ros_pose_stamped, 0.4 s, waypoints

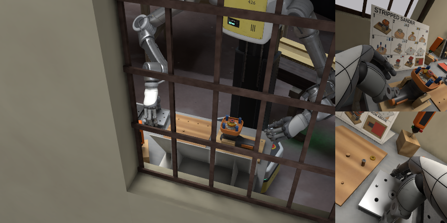R 584 -195 18, -6 17 -98, 94 34 0, 96, tips 9 -7 134, 25 106 136, 6 106 135, -11 105 131. L 494 343 148, 7 -82 -57, -100 -8 0, 27, tips 15 -29 134, 24 -72 136, 6 -72 135, -11 -73 131. Base. Camera 1701 728 1358, -59 -45 -67, -58 81 -4
right_pose: {position: {x: 0.5837, y: -0.1953, z: 0.0178}, orientation: {x: -0.573, y: -0.815, z: -0.052, w: 0.071}}
right_gripper: {position: 0.0960}
right_thumb: {thumb_x: 0.0092, thumb_y: -0.0066, thumb_z: 0.1337}
right_index: {index_x: 0.0246, index_y: 0.1056, index_z: 0.1359}
right_middle: {middle_x: 0.0060, middle_y: 0.1056, middle_z: 0.1355}
right_ring: {ring_x: -0.0113, ring_y: 0.1052, ring_z: 0.1310}
left_pose: {position: {x: 0.4941, y: 0.3434, z: 0.1477}, orientation: {x: 0.651, y: -0.601, z: 0.341, w: 0.314}}
left_gripper: {position: 0.0266}
left_thumb: {thumb_x: 0.0151, thumb_y: -0.0293, thumb_z: 0.1341}
left_index: {index_x: 0.0244, index_y: -0.0720, index_z: 0.1357}
left_middle: {middle_x: 0.0064, middle_y: -0.0721, middle_z: 0.1351}
left_ring: {ring_x: -0.0112, ring_y: -0.0731, ring_z: 0.1313}
base: {forward: 0.0000, left: 0.0000, turn_left: 0.000}

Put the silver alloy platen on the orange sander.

right_pose: {position: {x: 0.5844, y: -0.1952, z: 0.0247}, orientation: {x: -0.573, y: -0.815, z: -0.052, w: 0.070}}
right_gripper: {position: 0.0803}
right_thumb: {thumb_x: 0.0096, thumb_y: 0.0174, thumb_z: 0.1364}
right_index: {index_x: 0.0238, index_y: 0.0938, index_z: 0.1378}
right_middle: {middle_x: 0.0060, middle_y: 0.0980, middle_z: 0.1355}
right_ring: {ring_x: -0.0112, ring_y: 0.0998, ring_z: 0.1318}
left_pose: {position: {x: 0.4944, y: 0.3433, z: 0.1476}, orientation: {x: 0.651, y: -0.601, z: 0.341, w: 0.314}}
left_gripper: {position: 0.0268}
left_thumb: {thumb_x: 0.0150, thumb_y: -0.0293, thumb_z: 0.1340}
left_index: {index_x: 0.0244, index_y: -0.0725, index_z: 0.1353}
left_middle: {middle_x: 0.0064, middle_y: -0.0724, middle_z: 0.1349}
